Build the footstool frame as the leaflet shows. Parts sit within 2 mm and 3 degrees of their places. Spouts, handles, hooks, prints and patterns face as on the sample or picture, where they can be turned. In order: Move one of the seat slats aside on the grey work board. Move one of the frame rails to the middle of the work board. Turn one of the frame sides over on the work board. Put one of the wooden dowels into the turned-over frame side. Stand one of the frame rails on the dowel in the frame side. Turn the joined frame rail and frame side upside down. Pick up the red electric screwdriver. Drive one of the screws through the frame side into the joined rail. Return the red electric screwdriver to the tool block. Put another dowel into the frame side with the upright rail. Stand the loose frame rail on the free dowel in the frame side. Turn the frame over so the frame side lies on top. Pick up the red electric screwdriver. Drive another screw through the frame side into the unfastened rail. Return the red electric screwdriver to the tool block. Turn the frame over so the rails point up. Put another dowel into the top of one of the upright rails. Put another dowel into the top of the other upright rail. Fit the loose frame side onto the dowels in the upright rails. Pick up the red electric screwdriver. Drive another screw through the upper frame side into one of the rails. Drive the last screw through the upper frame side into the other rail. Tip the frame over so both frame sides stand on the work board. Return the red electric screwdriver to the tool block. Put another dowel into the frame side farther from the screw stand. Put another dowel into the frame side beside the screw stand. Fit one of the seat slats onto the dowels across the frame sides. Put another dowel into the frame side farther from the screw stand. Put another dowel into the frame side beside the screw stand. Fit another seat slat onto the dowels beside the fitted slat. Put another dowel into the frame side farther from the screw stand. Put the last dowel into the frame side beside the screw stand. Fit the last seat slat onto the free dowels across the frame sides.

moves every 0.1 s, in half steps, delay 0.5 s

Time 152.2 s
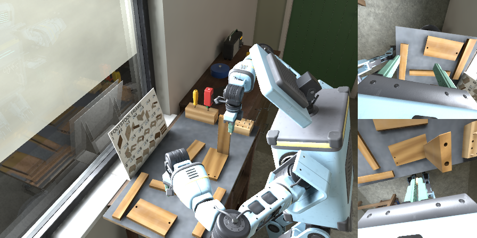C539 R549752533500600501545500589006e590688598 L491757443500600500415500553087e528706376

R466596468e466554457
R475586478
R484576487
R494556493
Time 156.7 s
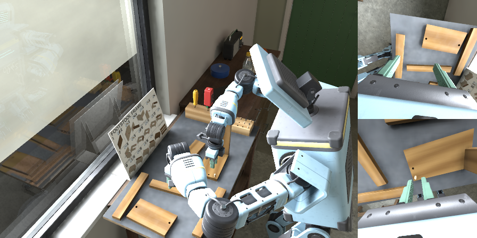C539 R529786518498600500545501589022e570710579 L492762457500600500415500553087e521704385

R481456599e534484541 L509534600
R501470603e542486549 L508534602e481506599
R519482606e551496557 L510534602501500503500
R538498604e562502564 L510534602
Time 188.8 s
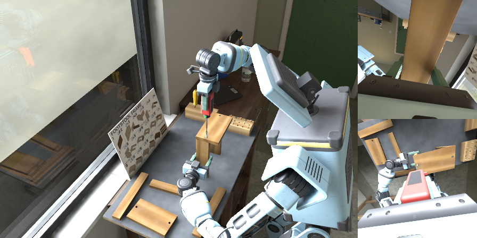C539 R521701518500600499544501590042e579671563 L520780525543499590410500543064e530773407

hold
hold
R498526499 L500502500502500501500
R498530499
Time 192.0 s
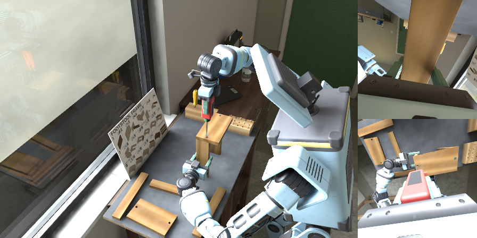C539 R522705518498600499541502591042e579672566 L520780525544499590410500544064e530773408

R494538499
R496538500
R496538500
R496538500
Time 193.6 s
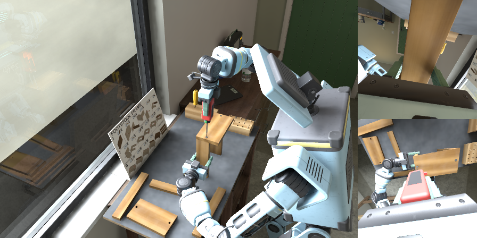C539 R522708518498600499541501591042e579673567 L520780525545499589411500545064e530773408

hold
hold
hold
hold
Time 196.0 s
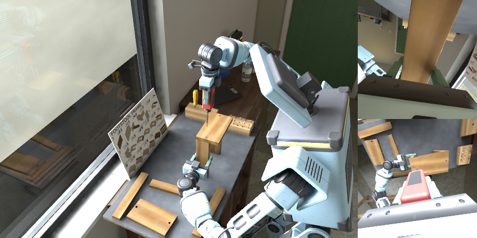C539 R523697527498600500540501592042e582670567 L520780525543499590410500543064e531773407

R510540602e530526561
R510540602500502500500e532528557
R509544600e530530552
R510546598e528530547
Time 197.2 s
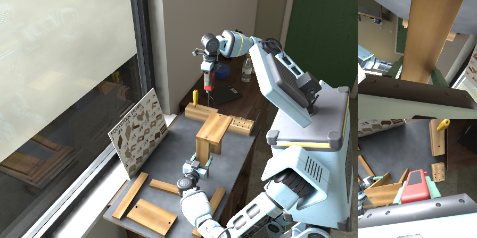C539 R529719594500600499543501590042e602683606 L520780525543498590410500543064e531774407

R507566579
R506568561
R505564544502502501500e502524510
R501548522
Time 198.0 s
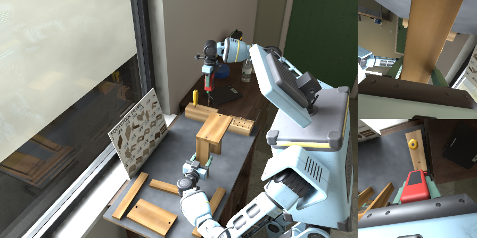C539 R532745630500600499544501590042e608699616 L520780525543498590410500543064e531774407

hold
hold
hold
hold
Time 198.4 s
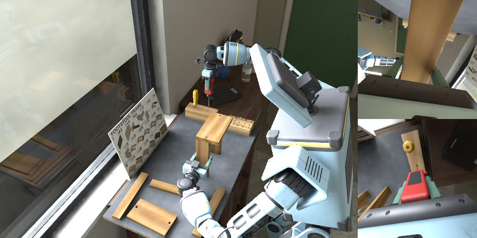C539 R532751632499600500544500590042e608701617 L520780525543498590410500543064e531774408

hold
R498510499
R497522501
R497530501
R500534500
R500546500
R500554500499500497500
R498554499
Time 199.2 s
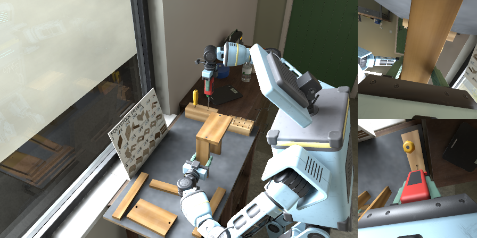C539 R532753632499600500544501590042e608702617 L520780525543499590410500543064e531773408

R498546499
R501534498
R501522498500500500522e500504500
R500510500e498500499
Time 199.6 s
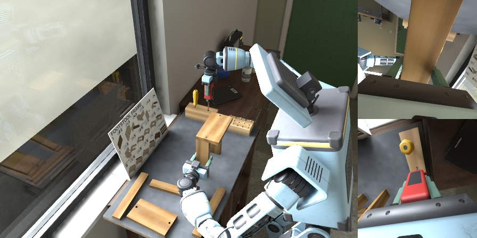C539 R532762632499600500544501590042e608706618 L520780525543499590410500543064e531773408

R500502500e500498500
hold
hold
hold
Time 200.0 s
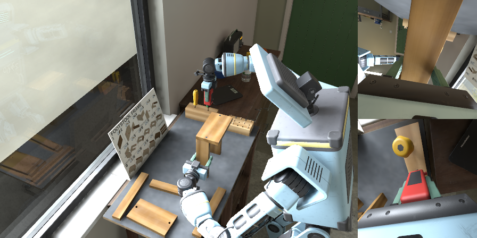C539 R531771632500600499544500590042e607711618 L520780525543499590410500543064e531773407

hold
hold
hold
hold
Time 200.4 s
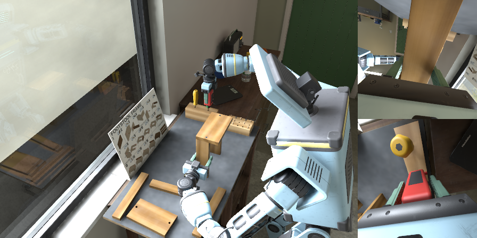C539 R532772632500600499544500590064e607710618 L520780525543499590410500543064e530774407

hold
R500498500
R500486500
R498470499
R498450499
R500428500
R499408502
R499398497499502502500e498452488
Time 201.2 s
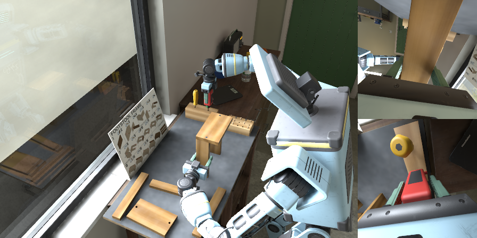C539 R532772632501600499544500590064e607710618 L520780525543499590410500543064e530774407

R501412483489512504500
R503434464479522508522
R505470450467534510500
R507492440460542511500
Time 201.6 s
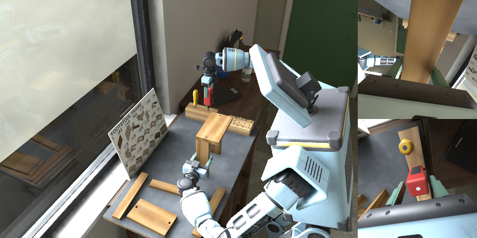C539 R532759632500600499544500590064e607706618 L520780525543499590410500543064e530774407

R507510433455542509500
R507516433454542506500
R507524433451542503500e547532523
R507526433450540500500
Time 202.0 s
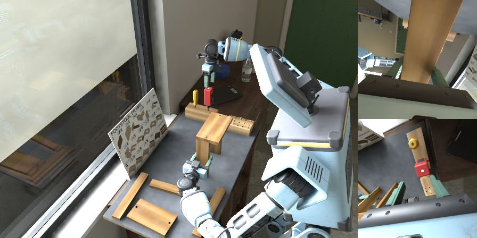C539 R532742627495599489554512583072e609699617 L520780525543499590410500543064e531773408

R507528433449538497500
R506530435448534495500
R506530435447532492500
R508528436445530491500
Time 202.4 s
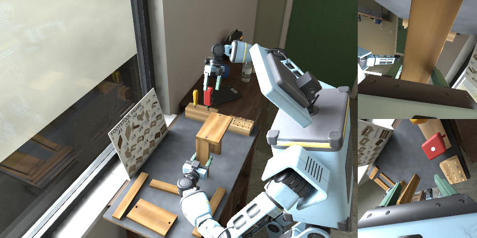C539 R533744613482590461575538554086e618704622 L520780525543499590410500543064e531773407

R510530437444528489500
R509530439443524486500
R507528440444520484500e520558500
R507530438444516482500e518574495
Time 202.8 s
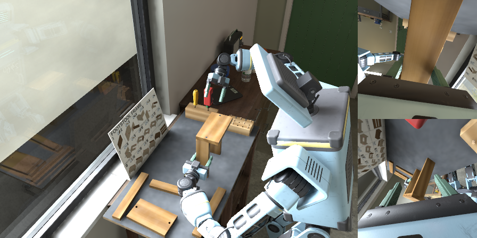C539 R535750599470571437586549514086e627713626 L520780525543499590410500543064e531773408

R509532439444512482500e516584489
R509530440444510482500e513584484
R507532444450508485500e509582480
R504528451458504486500e505574478
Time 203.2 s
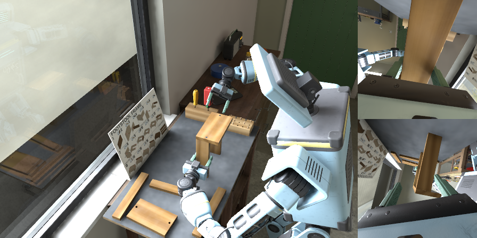C539 R537756585461544419589539478086e635722627 L520780525543499590410500543064e531773407

R500524465472502490500e500556480
R499518478485500495500e497534486
R498510488e499516493
hold
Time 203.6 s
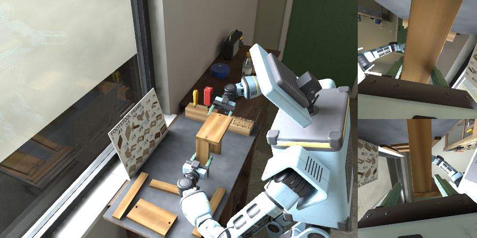C539 R539763572457514411590513459086e638739625 L520780525543499590410500543064e531773407

hold
hold
hold
hold
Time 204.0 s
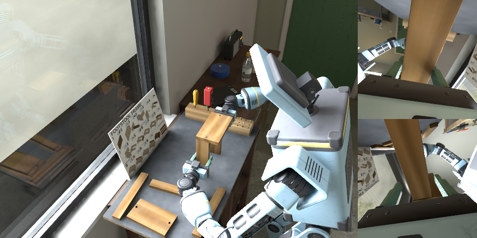C539 R539768566456500410590499456086e638751621 L520780525543499590410500543064e531773407

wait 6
R494508493
R489518484501500503500e491528485
R484530471e489548476
R481536463e487552470
R483532464e486546472
R486522472e491536476
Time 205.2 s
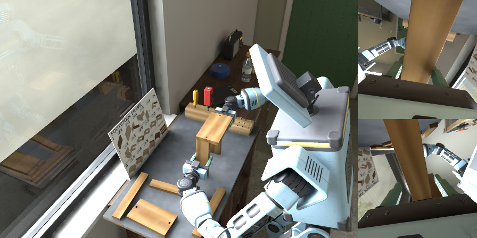C539 R539768565456500410590500456086e638752621 L520780525543499590410500543064e531773407

R493514486
hold
hold
R500500500500500500460
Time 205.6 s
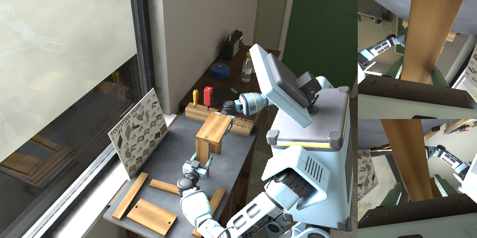C539 R536774560456500410590501456086e635760616 L520780525543499590410500543064e531773407

R500500500500500500460
R500500500500500500460
R500500500500500500460
R500500500500500500490
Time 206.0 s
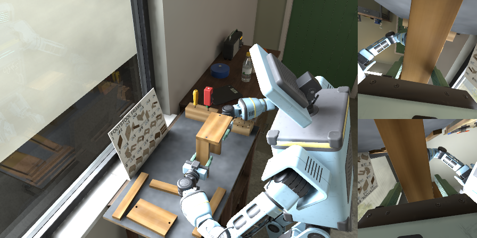C539 R534777556456500410590501456086e634765613 L520780525543499590410500543064e531773407

R500500500500500500490
R500500500500500500490
hold
hold
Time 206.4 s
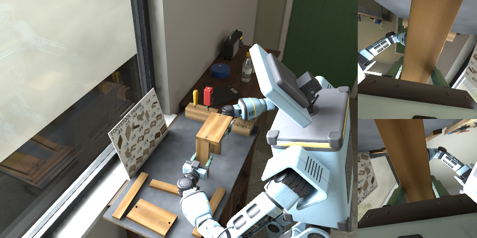C539 R534777556456500410590501456064e634765613 L520780525543499590410500543064e531773407

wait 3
R500490500 L501492498501500503500
R500480500502500505500e505504498 L501482498502500505500
R503474499509502519500e510516491 L500476500509502519500
R506478496516504533500e516526483 L501480498516504533500
R509482495520504544500e518524484 L503484497520502544500
R509482493524502550500 L503482497523502552500
R509486493527504553500 L503488497524502554500
R511488494527504553500 L503488497526504555500
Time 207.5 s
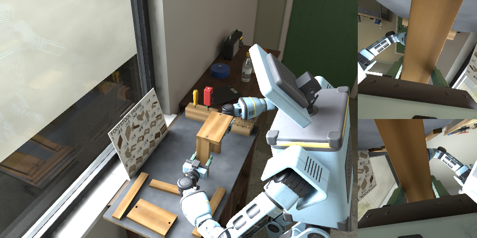C539 R534775556457500410590505457064e634765613 L520778525543498590410496543064e531773407

R511488494528504551500 L503488499527504553500
R509488493528504551500 L503488497527504553500
R509490493528504551500 L503490497527502553500
R509490493528504551500 L503490497527502553500
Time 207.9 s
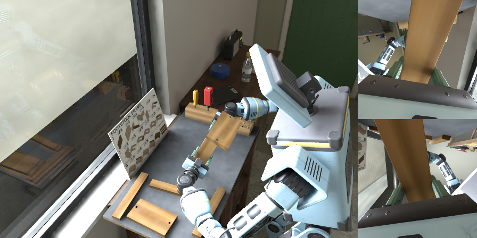C539 R536771555455500411581542459064e638770610 L520774525545498589419458540064e531774408

R509490493528504551500e517510492 L503490497528502551500
R509492493528504551500 L503490497528502551500
R509492493530504552500 L503490497530502552500e501502507
R509490495528506551500 L503488499530502552500
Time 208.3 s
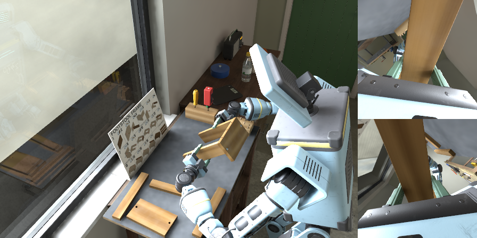C539 R538769554452501412555579471064e641773608 L521771524548498588445422529064e533777410

R509492495528506551500 L505488498528502551500
R509494493527506549500 L505490498529502550500
R509492493529506550500 L505492498532502551500
R507492494529506550500 L505490498532502551500
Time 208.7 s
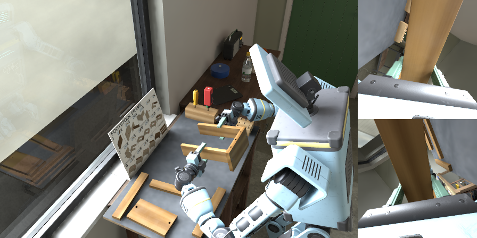C539 R540767552449502414518598491064e644775606 L522769524551499586481402509064e535779412

R507494494529506550500e512514483 L506492496532500551500
R507494494529506550500 L506492496532502551500
R507496494530506550500 L505494498534502552500
R507498494530506550500 L506496496535502550500
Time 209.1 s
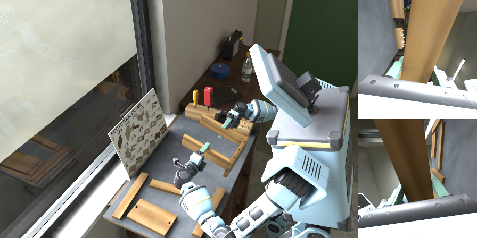C539 R542766551446502416479597515064e648779602 L522767523554499584521403486064e536781414

R507500494531506549500 L506500496535502550500e508508506
R507500494531506549500 L506500496535502550500
R507504494530506550500 L506504496535502550500
R506510496531506549500 L508510497536502548500
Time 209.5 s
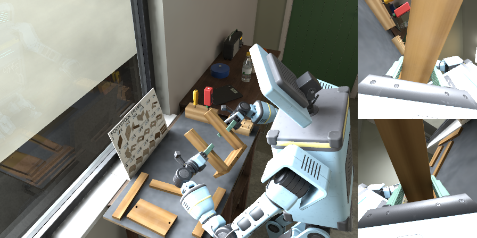C539 R544766550443501418446575538064e650782599 L524765522556500583554425463064e538783417

R506518496527504542500 L506518496532502542500
R503524497522504536500 L505524498526500535500
R503526497512504523500 L503528497516500522500
R501520498502502510500 L503524499507500509500
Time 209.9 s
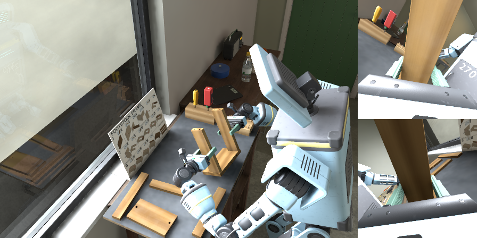C539 R545766549440501420426538556064e653786594 L525765521558500581575462446064e539785419

R500512500498502504500 L500514500
hold
hold
L500500500502498501500
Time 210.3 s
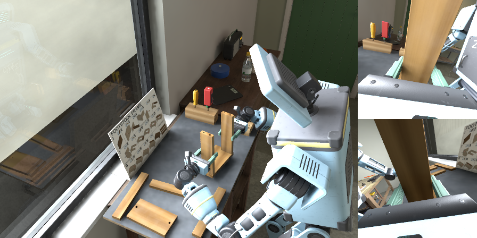C539 R547771548438500421421503562064e655790587 L526769521560500580580497441064e542787421

hold
R500496500497502503500
L500498500
hold
R500498500 L500500500
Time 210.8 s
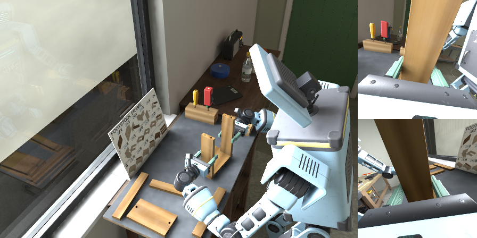C539 R547774548438500421421500562064e656791585 L526772521560500580580499440064e544788421

R500506500497502503500 L500506500
R498512499 L500514500
R498516499497502503500 L500516500500498500500
R500516500499500502520 L500516500500500500520
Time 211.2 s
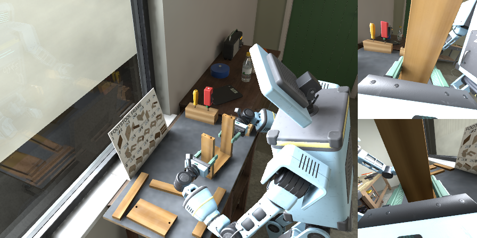C539 R547774548438500421421500562064e656791585 L526772521560500580580500440064e544788422

R500510500 L500510500
L502504501
hold
R502500501 L500498500
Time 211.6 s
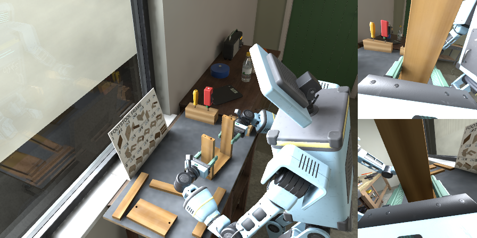C539 R547776548438500421421500562064e656791584 L526774521560501580580500440064e544789421

R505492504 L496490494
R509480510 L490480487
R515464520e512484527 L484464478
R522452529501500498500 L476452470497500501500
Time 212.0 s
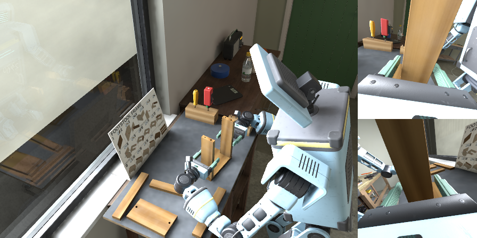C539 R547778548438499421421499562084e656792583 L526776521560501580580500440084e545789422

R522458536503500488500 L468458462489500500500
R518474538504500476500 L461472455482498496500
R514494543508502462500 L452494444468496493500e464456454
R514508548511506450460 L443510436456496492526e457446449
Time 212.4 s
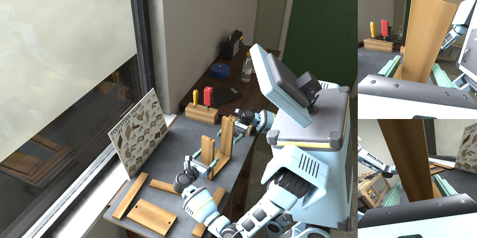C539 R548775550438499421421499562084e657791584 L525773519560501580580500440084e544788421

R513516549511508444460 L438518432451494492500e459444454
R511522550512512442460 L437524433449490491500e466446459
R511520550513516445460 L437524433451488492500
R513522551514518443500 L438526432449486491500
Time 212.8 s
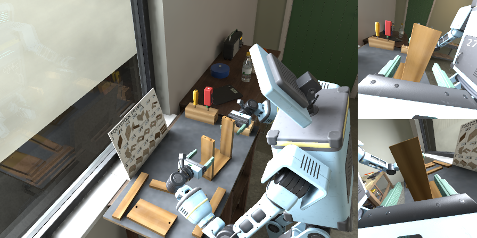C539 R552768557438509422422508562084e660784594 L518765510559508580581493441084e538783416

R513522551515522445500 L440528432450484494500
R512522553516524448500 L439526434452480494500
R514522552518526449500 L439526434450478495500
R513520551520530450500 L438526436450476495500
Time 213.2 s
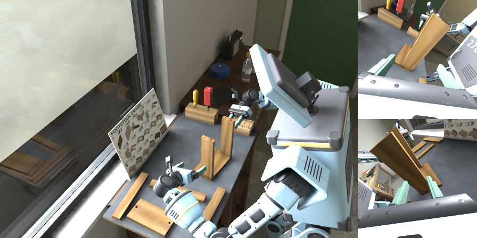C539 R555771568443541429436532570039e661769609 L504769496556533576582467454110e530772405

R512520553521532452500 L439524441451472498500
R514522554522534455500 L440524443452470501500
R514524552525536457500 L443522447453468503500
R514524552527536459500 L446522453453466503500
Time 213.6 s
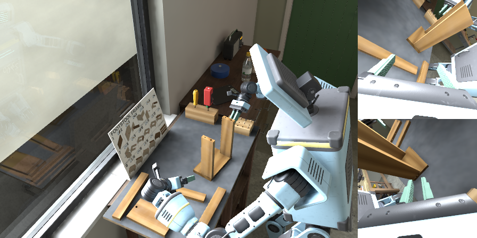C539 R558776580455569443464544582021e658756618 L491775481549556567584450481110e525761400

R514524552528538462500 L448520460454462506500
R514526554530538467500 L451516468455460509500
R512530547527532473500 L457514479456458511500
R510532537523526477500 L462514488457458514500
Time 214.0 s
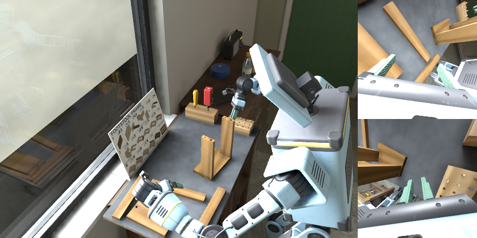C539 R561780591471589465501536593021e651751621 L478780468538577551584448518110e521753398

R506528522516516487500 L464520493461456516500
R502522510507508494500 L467530496464458517500
R502514501 L473544497471466516500
R500506500500500500500 L481554498481476514500
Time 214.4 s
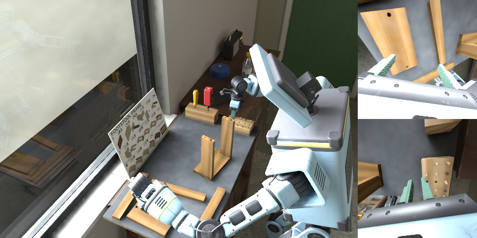C539 R564786602491599490534512593021e643750622 L467785459522593530574464556110e518748400

L490548498490486509500e502510505
L498532499
L498514499
hold
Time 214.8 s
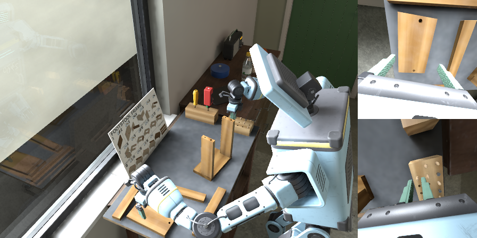C539 R565792606499600500545500590021e640752621 L460790458505600507554492583110e515747405

hold
L502498501
hold
hold
